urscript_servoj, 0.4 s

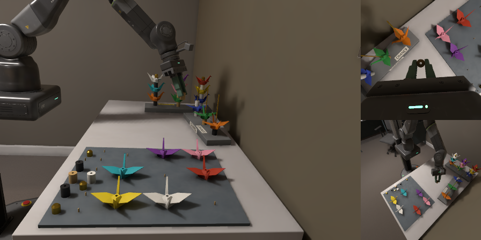R joints -1 49 84 -28 29 -126, 687 -97 189, 36 -22 -91, -51 -86 0, 20. Torso joints 529. Base. Camera 598 -1026 381, 9 95 -31, 99 -7 7
servoj([-0.0177, 0.8530, 1.4581, -0.4867, 0.5058, -2.1948])
rq_move(209)
set_torso([0.529])
set_base([0.000, 0.000, 0.0000])

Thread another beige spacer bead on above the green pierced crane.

servoj([-0.1018, 0.8999, 1.2213, -0.2566, 0.6193, -2.6033])
rq_move(255)
set_base([0.000, 0.000, 0.0001])
